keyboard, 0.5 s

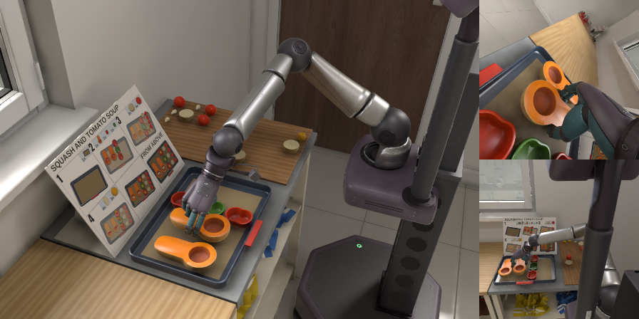R -99 1028 997, -24 97 9, -37 0 -93, 54, tips 15 12 124, 24 82 125, 6 79 125, -10 42 56, -22 42 51. Base. Camera 1080, 1 63 78, 100 -1 0

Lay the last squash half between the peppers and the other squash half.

> f11 x15
